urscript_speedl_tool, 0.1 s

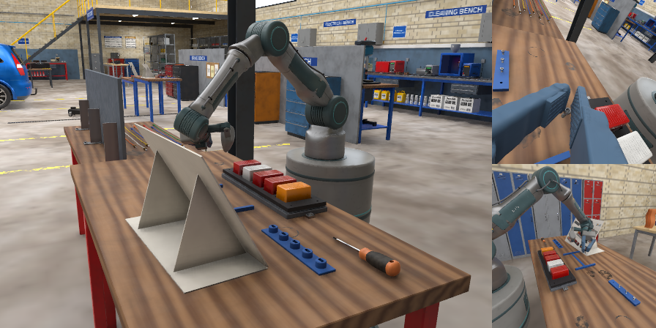R -129 288 1375, 9 40 91, 99 -13 -4, 8. Base. Camera 1301, 0 25 97, 100 -1 0

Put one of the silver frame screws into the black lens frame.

speedl(in_tool([-0.092, 0.229, -0.128, 0.00, 0.00, 0.00]), a=5)
rq_move(236)
set_base([0.000, 0.000, 0.00])
